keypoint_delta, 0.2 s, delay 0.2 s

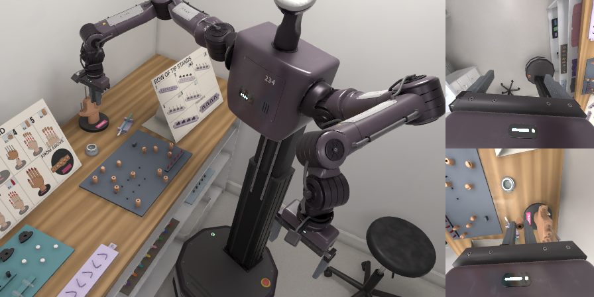R -351 1028 1346, 0 100 0, -88 1 47, 16. L 276 739 512, 0 100 0, -72 0 70, 110. Base. Camera 2064, 10 66 74, 99 -15 0

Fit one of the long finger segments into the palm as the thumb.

R436490529485501509513500494 L499500500 B500500500
